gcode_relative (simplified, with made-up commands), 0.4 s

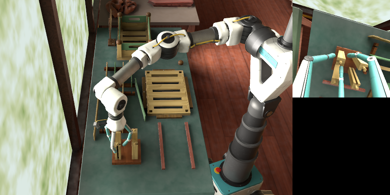R 713 -59 108, 1 0 -100, -56 -83 0, 47, tips 0 -30 199, 26 15 200, -26 15 200. Base. Camera 949 829 1328, -27 -65 -71, -93 36 2

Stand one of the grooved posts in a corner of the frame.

G91 G1 X0.3 Y-0.2 Z-1.2 A0.0 B0.0 C0.0 S45.5
M100 (thumb) 0.0 2.6 0.0
M100 (index) -2.0 -1.6 0.0
M100 (middle) 2.0 -1.6 -0.2
